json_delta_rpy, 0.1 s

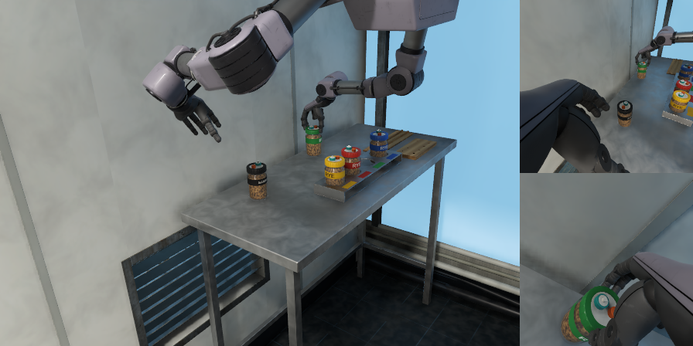R 515 -334 115, 0 0 -100, 99 -13 0, 57, tips 12 11 124, 24 83 125, 5 84 125, -12 42 56, -28 40 51. L 352 331 320, -30 -40 -87, -77 63 -2, 86, tips 15 4 124, 25 -97 126, 5 -97 126, -15 -98 122, -38 -95 107. Base. Camera -521 1100 687, 63 -67 -39, -75 -66 -7

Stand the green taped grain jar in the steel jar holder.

{"right": {"position": {"x": -3.6, "y": 7.0, "z": 6.5}, "rotation": {"roll": -0.4, "pitch": -0.2, "yaw": 1.4}, "grip": 0.45}}
